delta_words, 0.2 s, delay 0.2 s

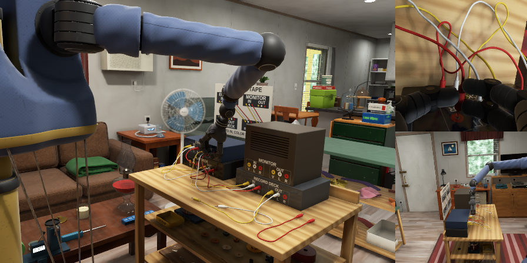R 66 393 1531, -30 91 30, -62 -43 66, 3, tips 0 -14 159, 15 11 160, -15 11 161. Base. Camera 1319, 1 18 98, 100 -3 0

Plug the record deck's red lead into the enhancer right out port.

R right 7 up 1 away 5 tipaway 3 cw 3 tipright 4 close 3t500508496i500495497m500494497 B500500500
